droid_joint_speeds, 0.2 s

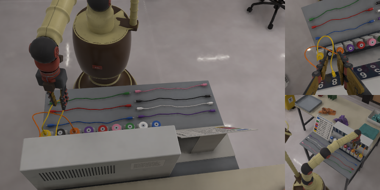R joints 2 10 51 36 0 80 -2, 717 -21 1023, 5 0 -100, 0 100 0, 27. Torso joints 88. Base. Camera 1243 291 1904, -57 1 -82, -10 99 8

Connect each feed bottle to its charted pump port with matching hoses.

[-0.23, -0.82, 0.42, 0.63, -0.04, -0.21, 1.08, 0.80, 0.000, 0.000, 0.000, 0.00]
